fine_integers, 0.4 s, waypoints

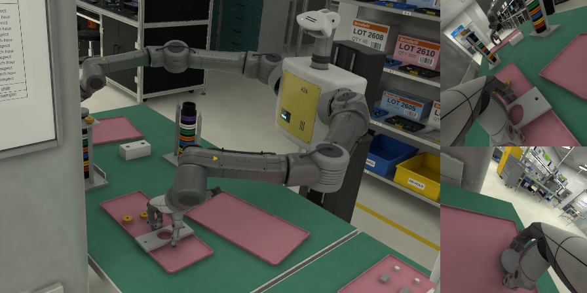R 854 -468 21, 0 0 -100, 86 -51 0, 58, tips 13 14 134, 26 88 135, 7 88 136, -11 43 72. L 738 309 24, 0 0 -100, -23 97 0, 67, tips 12 -9 134, 25 -93 135, 7 -92 135, -11 -43 72. Base. Camera 1110 1216 755, -44 -79 -43, -89 45 9
85449,-46790,2140,-27285,-15532,24,5813,1253,1374,13410,2584,8841,13540,686,8773,13553,-1065,4334,7170,73841,30893,2379,-3645,31182,24,6703,1183,-921,13369,2542,-9252,13519,683,-9237,13500,-1070,-4312,7151,0,0,0

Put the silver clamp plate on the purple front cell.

85455,-46793,2108,-27285,-15532,24,5835,1266,1352,13411,2582,8876,13541,689,8756,13551,-990,4333,7128,73910,30789,2089,-3644,31174,21,5805,1283,-1422,13369,2542,-8752,13519,684,-8737,13500,-1072,-4312,7162,3,1,2
